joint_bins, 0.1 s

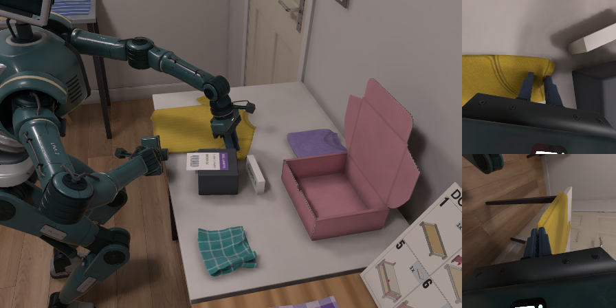R joints 78 76 -108 130 -56 19 -161, 342 -122 7, 20 84 -50, 1 51 86, 3. L joints 88 -22 -96 31 89 -69 18, 575 -171 16, 24 -19 -95, -59 -81 1, 23. Torso joints 253. Base. Camera 294 -1206 830, 20 76 -61, 97 -23 3

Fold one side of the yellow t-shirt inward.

128 128 128 128 128 128 128 5 128 126 129 124 129 126 125 41 128 128 128 128
